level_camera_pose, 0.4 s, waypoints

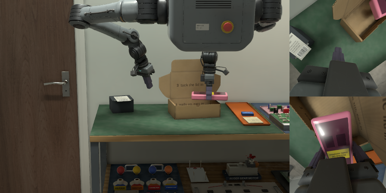R 341 501 2145, 0 100 0, 13 0 99, 85. L 24 437 2104, 29 91 31, 72 0 -69, 0. Base. Camera 610, 0 23 97, 100 0 0
R585625786500600500513500599085 L506609776529591531572500431000 B500500500

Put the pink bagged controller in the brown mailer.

R569628788500600500484500599081
